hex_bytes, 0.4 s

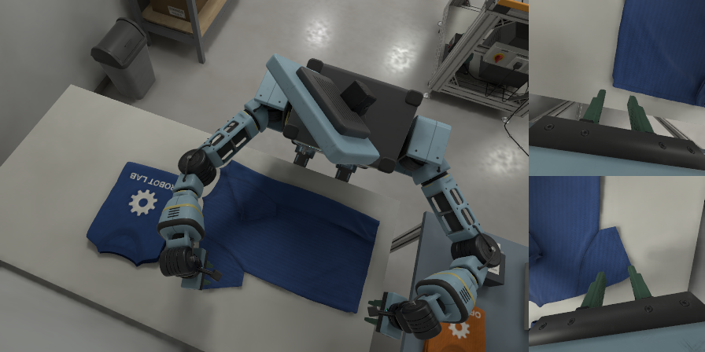R -140 1028 135, 25 97 -2, -9 0 -100, 39. L 367 1029 26, -24 97 10, 36 -1 93, 39. Base. Camera 1159, 3 91 42, 100 -4 0

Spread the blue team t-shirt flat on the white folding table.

6548E6B07866710634A967B0808B6E805711800AEC800800800
